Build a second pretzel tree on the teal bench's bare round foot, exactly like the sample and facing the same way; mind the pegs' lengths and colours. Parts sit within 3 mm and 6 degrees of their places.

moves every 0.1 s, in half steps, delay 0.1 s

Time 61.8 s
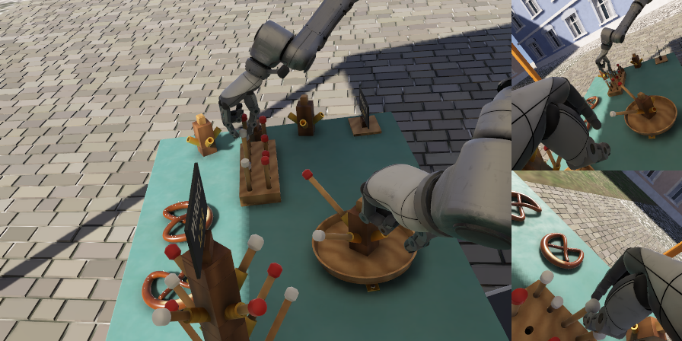C533 R472654535500600500403500474008t516532635i517566636m506546580r489543571e565578593 L532611379500596529550525417012t515469634i516429636m507453580r489456571e623561311

Rt500505498i501493498m500501499
Rt501511496i502488495m500500497r500500497
R502498499t501516495i502485494m500500496
R502490499t501515495i502487495r500500497
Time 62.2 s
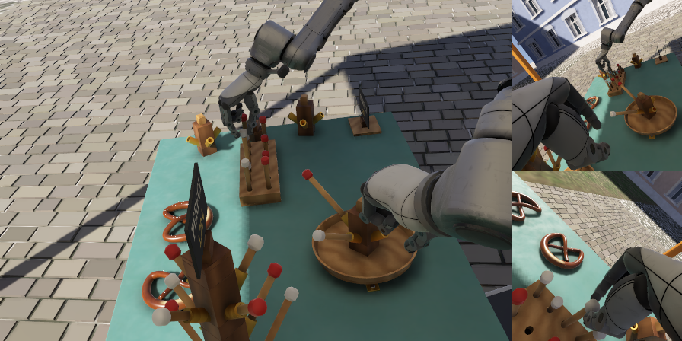C533 R472654535500600500403500474007t516533634i517564636m506547579r489543570e565578593 L532611379500596529550525417012t515469634i516429636m507453580r489456571e623561311

R502472499t501516496i502487496m500500497r500500497
R502454499t501515496m500500497r500500497
R504440498t501515496m500500497r500500497
R519438493496494502500t501514496i502485495m500500497r500501497
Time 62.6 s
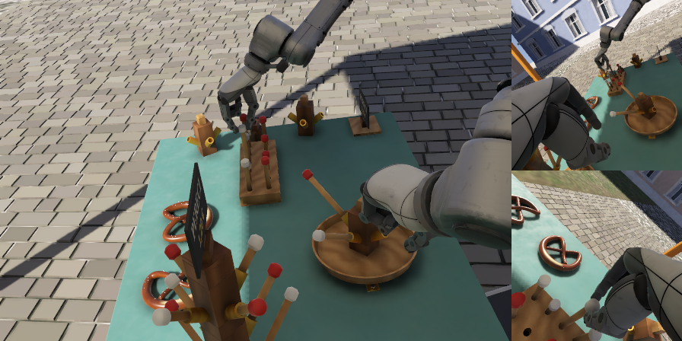C533 R471650535500600500403500475006t516534634i517564636m507547575r489543566e565576594 L532611379500596529550525417012t515469634i516429636m507453580r489456571e623561311

R546448480493486508500t501514496m500500497r500501497
R571466467488478512500t501514496m500500497r500501497
R587480460486472516500t501515496m500500497r500501498
R596494455485470519500t501515496m500500497
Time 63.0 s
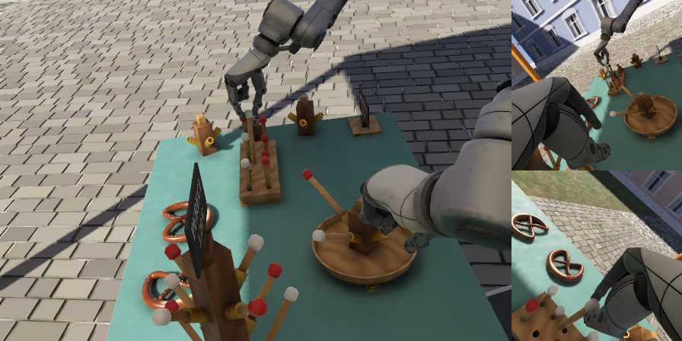C533 R479639531495600495406493466006t516534634i517564636m507547571r489545562e572569598 L532611379500596530550525417012t515469634i516429636m507453580r489456571e623562311

R600502453484470521500t501515496m500501498r500502499
R600504453484470521500t501515495m500501498
R600506453486468520500t501515495
R599506452486468522500t501515495
